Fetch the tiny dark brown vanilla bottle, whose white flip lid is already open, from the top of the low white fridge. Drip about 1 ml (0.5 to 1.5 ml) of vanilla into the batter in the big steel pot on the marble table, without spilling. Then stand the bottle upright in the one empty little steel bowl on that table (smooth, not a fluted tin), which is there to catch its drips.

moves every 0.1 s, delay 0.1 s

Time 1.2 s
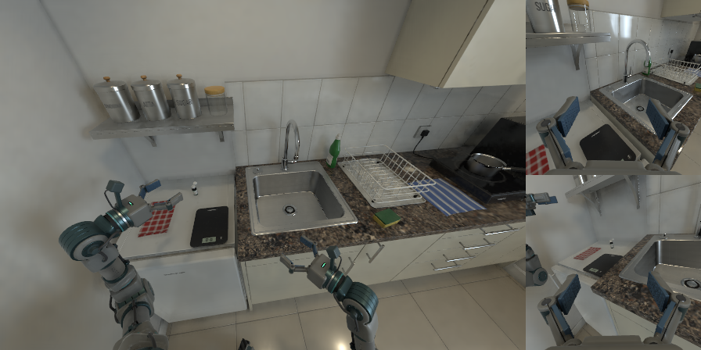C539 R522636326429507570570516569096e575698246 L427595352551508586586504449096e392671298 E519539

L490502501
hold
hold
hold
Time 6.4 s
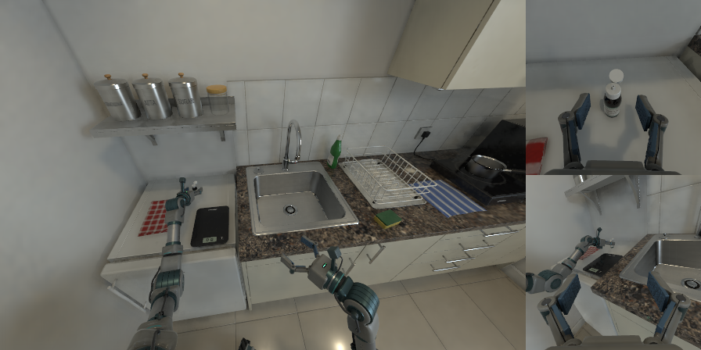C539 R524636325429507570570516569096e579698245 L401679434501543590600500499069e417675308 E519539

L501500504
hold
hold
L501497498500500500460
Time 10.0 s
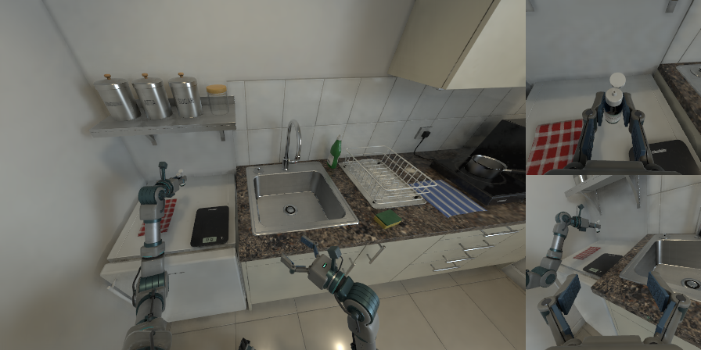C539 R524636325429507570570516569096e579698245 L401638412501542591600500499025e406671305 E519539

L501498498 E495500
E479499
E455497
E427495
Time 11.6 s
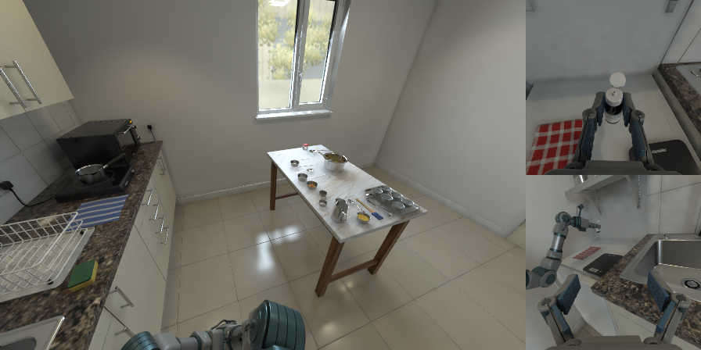C532 R405638228449507414415516551096e468700301 L352641087412542478476500597025e453674119 E415532

hold
hold
hold
hold
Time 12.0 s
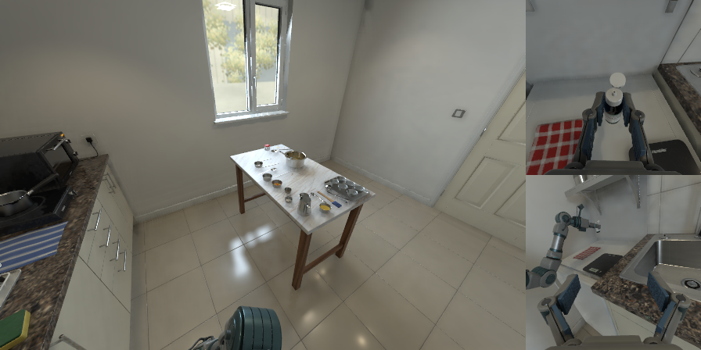C531 R406639212464507407408516536096e457700295 L377641064417542464460500592025e472674112 E406532

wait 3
E502500
E514501
E534503
E560505
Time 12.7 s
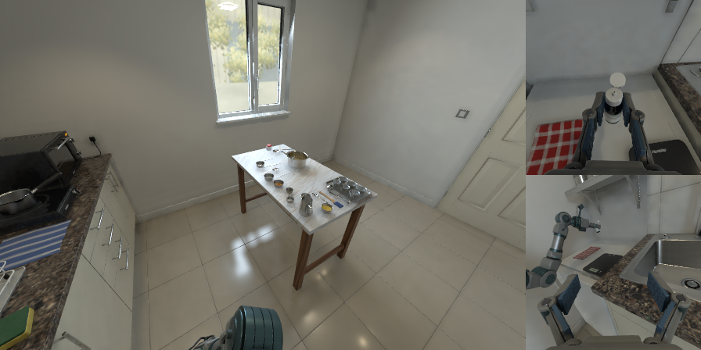C531 R406639213463507407409516537096e458700295 L375641066416542465461500592025e471674112 E406532

E587508
E612510
E633512
E650513
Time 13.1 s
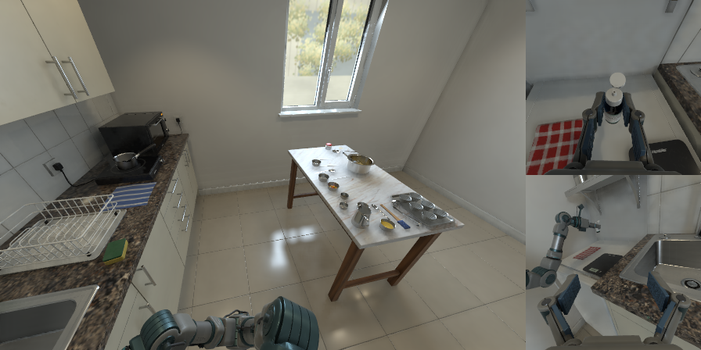C533 R406638245435507424426516565096e482700306 L329641116409542494494500600025e434673129 E425533

E663515
E671515
E674516
E671515
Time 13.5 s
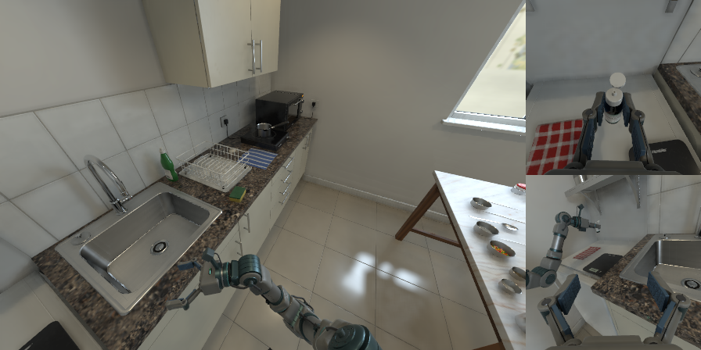C537 R438637303402507483485516598096e535698302 L296639253427542553559500581025e385672196 E465537

E664515
E651513
E633512
E612510
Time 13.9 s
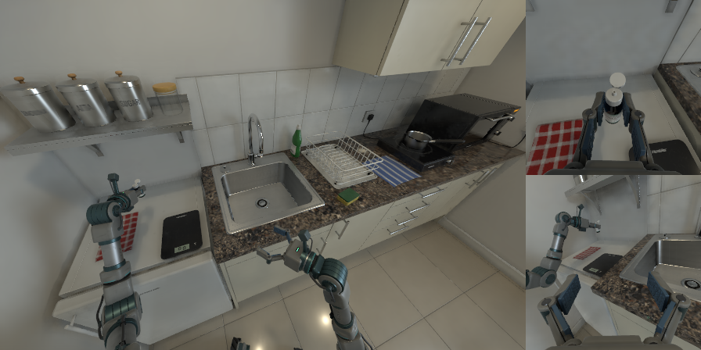C541 R511635328420507560560516578096e576697256 L376638396488542590599500513025e396671292 E511541

E587508
E560505
hold
hold
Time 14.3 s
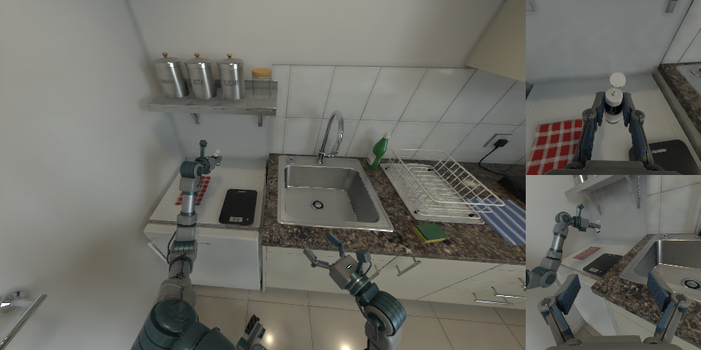C543 R545635318447507585585516551096e580696228 L445637430522542588597500476025e426670326 E533543

hold
hold
hold
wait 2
B499498499
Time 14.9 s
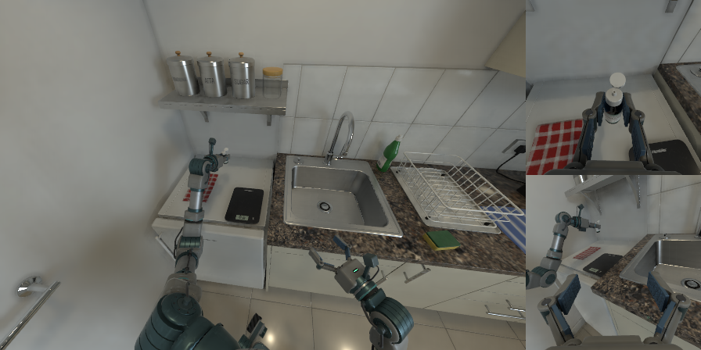C543 R548635317450507586586516549096e580696225 L451637432524542587596500473025e429670328 E534543

B497493493
B493486484
L503495496501500501500 B487477474
B482468465
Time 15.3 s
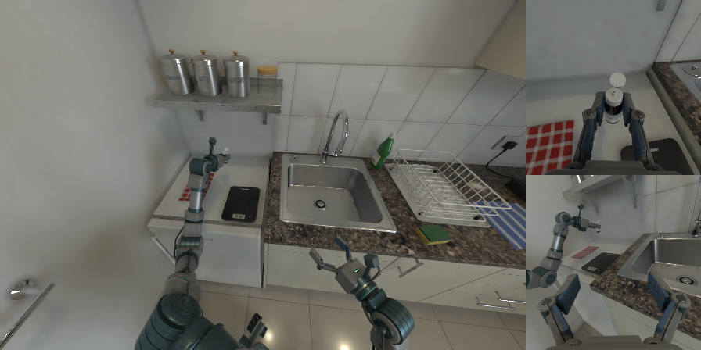C543 R549635315450508586586516549096e582696225 L452638431525542587596499473025e429670327 E534543

B478461457
B474455448
B471450442
B468447438
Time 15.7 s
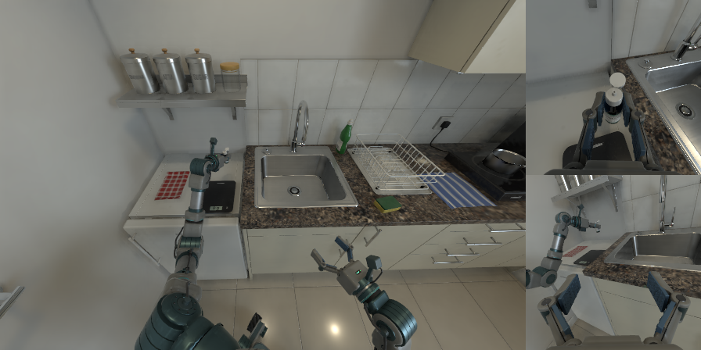C543 R550634315450508586586516549096e583696222 L453637430524542587596500473025e431670326 E534543

B466445435
B465443433
B465443433
B466445435
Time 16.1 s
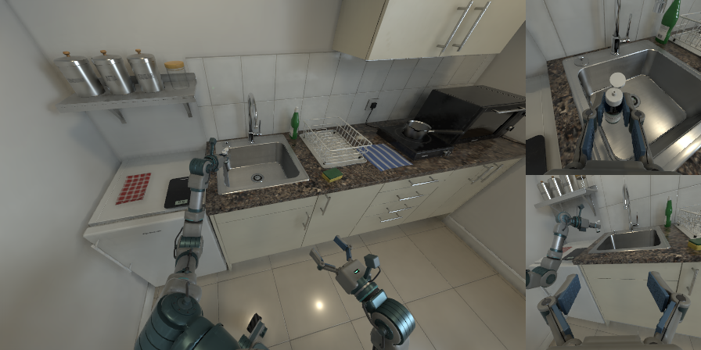C543 R548634316450507586586516549096e578696230 L451637432524542588596500473025e424670329 E534543

B469448439
B471451443
B474457450
B479463457
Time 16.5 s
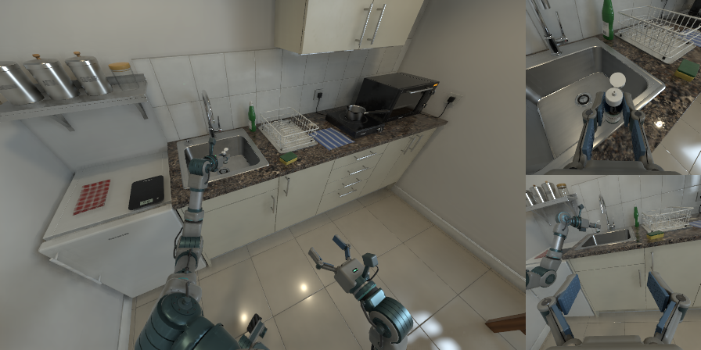C543 R547635317450507586586516549096e578696226 L450637433524542588596501473025e427670329 E534543

B483470465
B488479475
B493487486
B498496495
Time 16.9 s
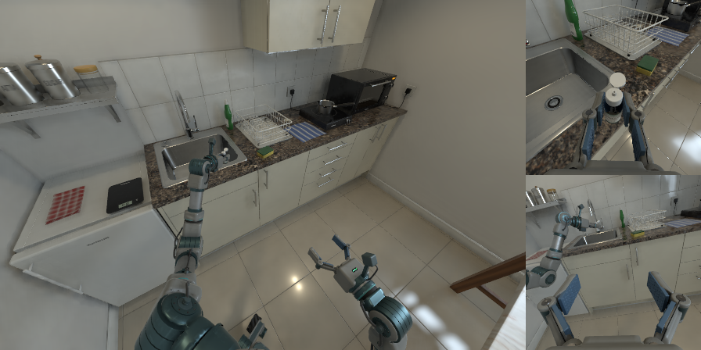C543 R546635318450507586586516549096e577696229 L449636433524542588596501473025e425670331 E534543

B501501496
B504504492
B506506487
B508507482
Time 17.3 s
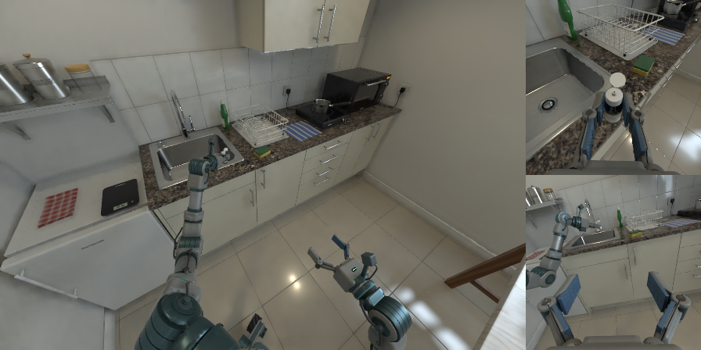C543 R547634317450507586586516549096e579696226 L450637433524542588596500473025e427670328 E534543

B511509477
B513511472
B515514467
B516515462
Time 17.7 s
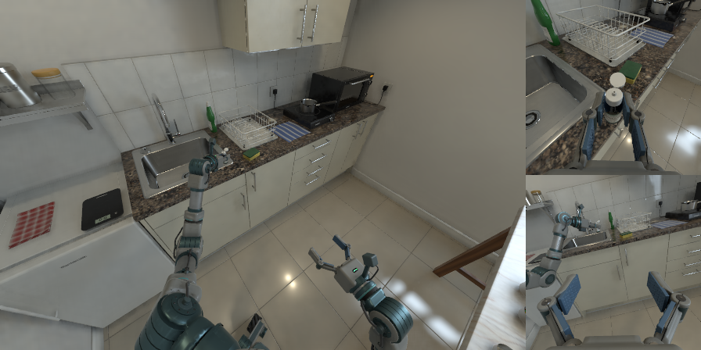C543 R547635317450507586586516549096e579696226 L451637433524542588596500473025e428670329 E534543

B519517457
B521519453
B523521449
B524522445
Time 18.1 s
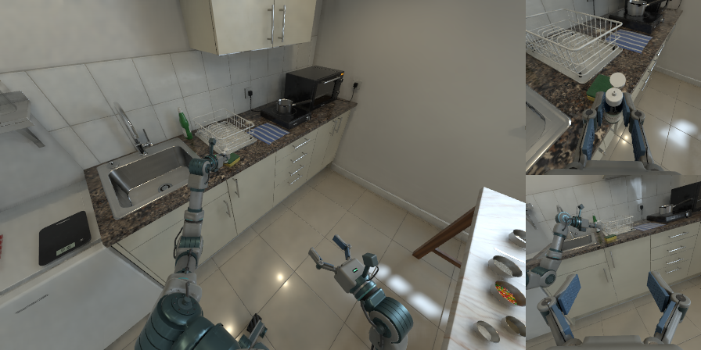C543 R547635317450507586586516549096e580696226 L451637433524542588596500473025e426670326 E534543

B526523441
B529524436
B530525433
B531526431
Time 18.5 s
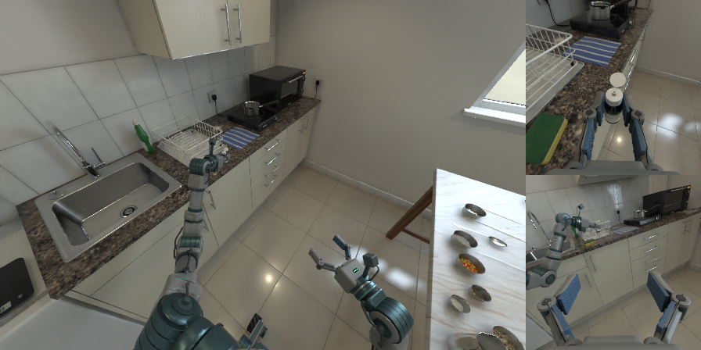C543 R548634317450507586586516549096e580696226 L451637432524542588596500473025e426670325 E534543

B532528428
B534529425
B535529423
B536530420
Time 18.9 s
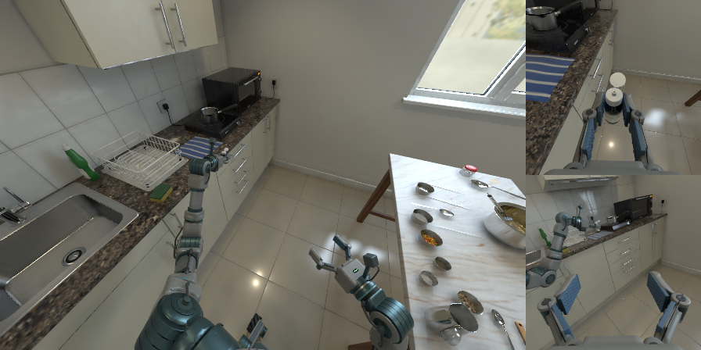C543 R548634317450507586586516549096e580696226 L451637432524542588596500473025e429670329 E534543

B537531418
B538532417
B538532417
B538532416
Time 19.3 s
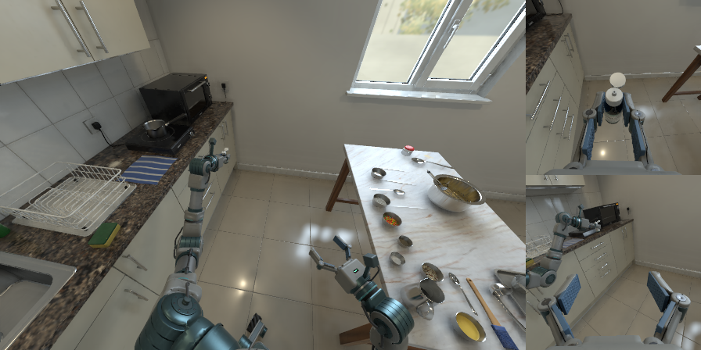C543 R548635316450507586586516549096e581696225 L451637432524542587596500473025e426670323 E534543

B539532415
B539531415
B539531415
B538532415
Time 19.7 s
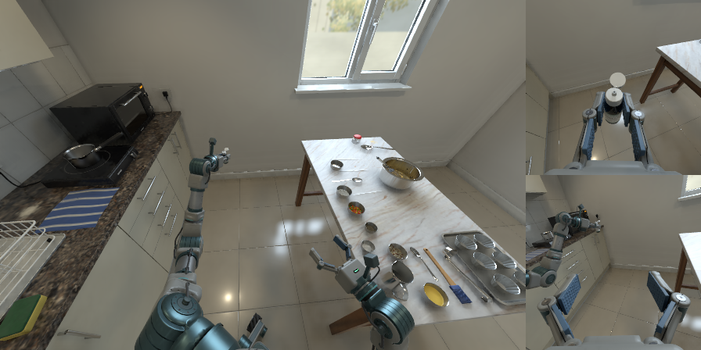C543 R548634316450507586586516549096e581696225 L452637432524542587596500473025e429670328 E534543

B538532416
B537531418
B537531418
B536530421
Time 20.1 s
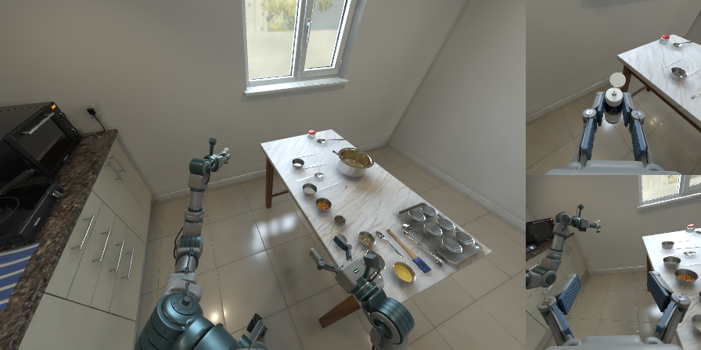C543 R548634316450507586586516549096e581696225 L451637432524542588596500473025e427670323 E534543

B535530422
B534529424
B533527428
B532526431
